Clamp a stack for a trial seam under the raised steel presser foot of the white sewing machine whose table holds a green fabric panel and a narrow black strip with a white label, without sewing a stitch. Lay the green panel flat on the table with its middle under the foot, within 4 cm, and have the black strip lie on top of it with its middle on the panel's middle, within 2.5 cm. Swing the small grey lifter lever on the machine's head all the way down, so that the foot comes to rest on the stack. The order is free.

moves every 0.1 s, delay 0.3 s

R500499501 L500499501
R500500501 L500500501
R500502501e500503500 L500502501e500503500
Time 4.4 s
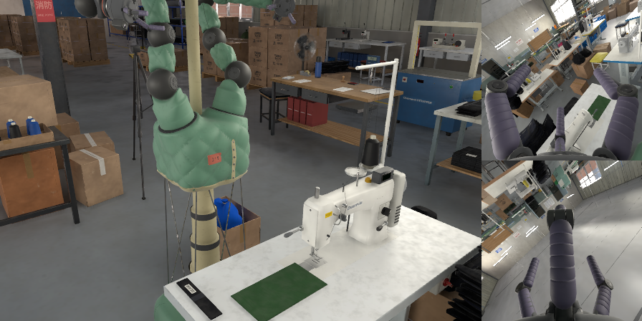C522 R440511556593509466535493593102e415487655 L540509637498507400400503502102e459500724

R500506500e500507500 L500506500e500507500
R500510500e500512500 L500510500e500512501
R500513501e500516500 L500514500e500516501
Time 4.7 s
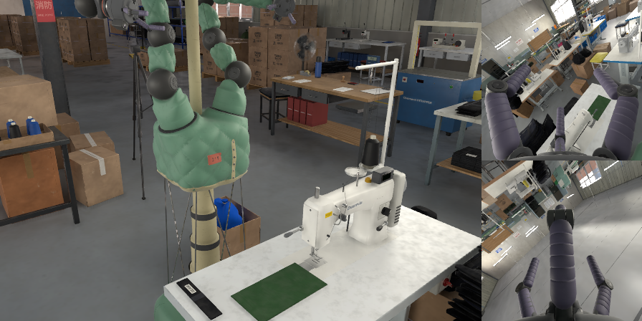C522 R440511556593509466535493593102e415487655 L540510637498507400400503502102e459500723

R500518501e500520500 L500518501e500520500
R500522501e500523500 L500522501e500523500
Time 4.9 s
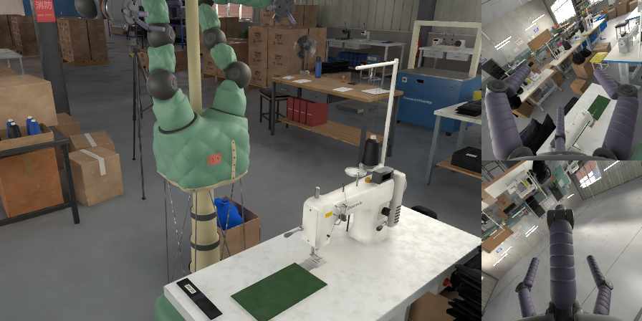C522 R440512556593509466535493593102e415489655 L540511637498507400400503502102e459501724

R500526501e500525500 L500526501e500525498
R500529500e500526499 L500530501e500526497
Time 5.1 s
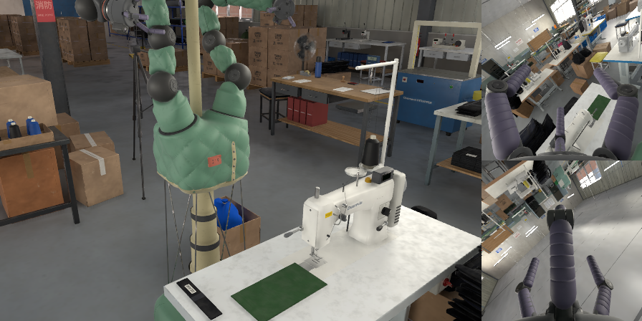C522 R440515556593509466535493593102e415492655 L540514637498507400400503502102e459504724

R500531500e500528498 L500532501e499527497
R500530500e500529499 L500530500e500528498
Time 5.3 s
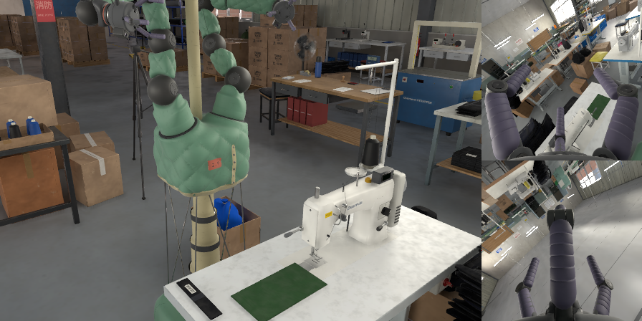C522 R440519556593509466535493593102e416496655 L540518637498507400400503502102e459509723

R500528501e500527500 L500527500e500527499
R500525501e500526500 L500525501e500526500
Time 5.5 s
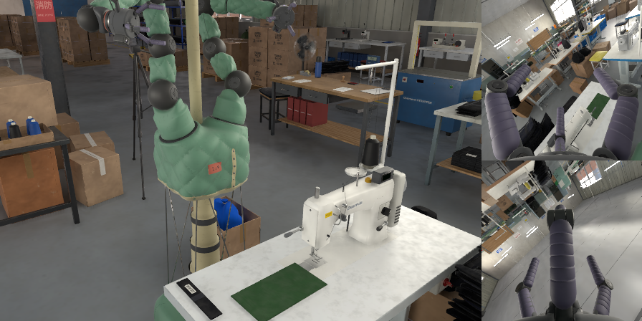C522 R440524556593509466535493593102e415501655 L540523637498507400400503502102e459513723

R500525501e500526500 L500525501e500526500
R500526501e500526500 L500526501e500526499
